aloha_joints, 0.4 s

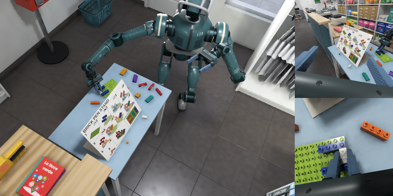R joints 52 67 -47 46 -75 80 -82, 488 -571 33, 30 40 -87, 79 -61 -1, 14. L joints 62 28 -26 129 -122 74 6, 446 32 402, 63 -75 -20, -77 -56 -31, 110. Torso joints 320. Base. Camera 1392 -167 1447, -54 -4 -84, -15 99 5
[1.086, 0.484, -0.458, 2.254, -2.128, 1.296, 0.113, 1.00, 0.910, 1.168, -0.827, 0.807, -1.315, 1.403, -1.426, 0.13, 0.320, 0.000, 0.000, 0.000]

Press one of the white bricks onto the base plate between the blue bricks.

[1.087, 0.483, -0.460, 2.252, -2.129, 1.296, 0.113, 1.00, 0.897, 1.158, -0.832, 0.803, -1.321, 1.383, -1.430, 0.07, 0.320, 0.000, 0.000, 0.000]
